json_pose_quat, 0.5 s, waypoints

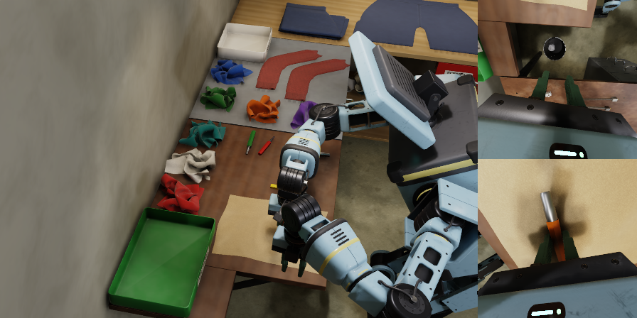R 464 119 18, 1 0 -100, 100 0 1, 22. L 418 388 171, 0 0 -100, -98 17 0, 32. Base. Camera 399 1349 1387, 13 -74 -67, -98 -20 3
{"right": {"position": [0.464, 0.119, 0.018], "rotation": [0.003, 0.708, 0.707, 0.005], "gripper": 0.022}, "left": {"position": [0.418, 0.388, 0.171], "rotation": [0.003, -0.643, 0.766, 0.000], "gripper": 0.032}, "base": [0.000, 0.000, 0.000]}

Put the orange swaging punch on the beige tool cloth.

{"right": {"position": [0.465, 0.119, 0.016], "gripper": 0.017}, "left": {"position": [0.418, 0.387, 0.171]}}
